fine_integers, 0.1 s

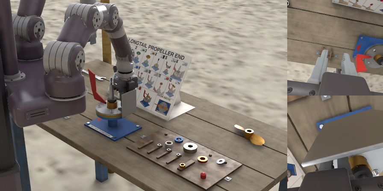R 425 120 104, 0 0 -100, -99 -16 0, 13. L 401 414 307, 0 0 -100, 26 -96 0, 30. Base. Camera -368 -1420 945, 45 79 -42, 87 -50 0
42525,11982,10400,-23860,20383,11,1330,40137,41410,30704,-31140,-4157,-25,3022,0,0,0

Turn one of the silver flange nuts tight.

42579,11992,10400,-25949,17673,22,2330,40127,41397,30710,-31138,-4158,-25,3022,-4,-3,-1
